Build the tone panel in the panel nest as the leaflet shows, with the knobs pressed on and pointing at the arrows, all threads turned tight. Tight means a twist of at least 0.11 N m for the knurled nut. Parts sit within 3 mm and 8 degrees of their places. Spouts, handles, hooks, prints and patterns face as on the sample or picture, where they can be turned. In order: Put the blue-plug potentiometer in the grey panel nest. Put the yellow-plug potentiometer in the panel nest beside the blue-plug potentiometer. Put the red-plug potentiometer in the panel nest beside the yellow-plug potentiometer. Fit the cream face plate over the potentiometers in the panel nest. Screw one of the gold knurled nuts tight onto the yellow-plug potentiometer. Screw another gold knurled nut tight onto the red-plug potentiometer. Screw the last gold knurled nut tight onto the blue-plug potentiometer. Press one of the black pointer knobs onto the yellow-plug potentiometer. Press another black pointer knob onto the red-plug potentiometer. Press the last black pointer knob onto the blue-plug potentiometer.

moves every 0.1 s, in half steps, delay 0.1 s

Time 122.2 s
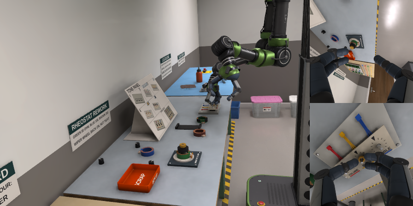C516 R581631683501600501565499576012t500485629i512514630m488514630e673550714 L564581552459587472582523448056t500537634i512464636m488464636e649551610

R501494498497360501500
R500496500497356501500
R502496501497354501500
R502498501498354499500
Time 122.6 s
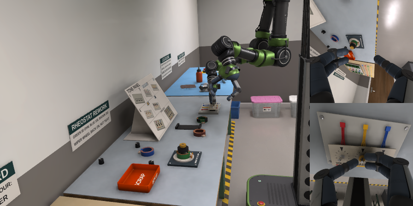C516 R581630683500600501498499600012t500485629i512514630m488514630e664548713 L564581552459587472582523448056t500537634i512464636m488464636e649551610

R504498502501352498500
R504498502501352498500
R504498502501352498500
R504498502501354498500
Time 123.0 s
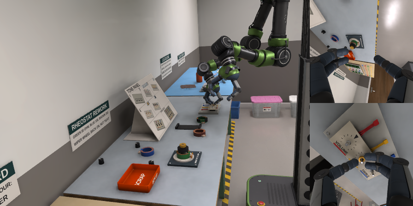C516 R581630683499600500423499563012t500485629i512514630m488514630e649543710 L564581552459587472582523448056t500537634i512464636m488464636e649551610

R504498502501354498500
R505498503501354498500
R504498502501354498500
R504498502501354498500
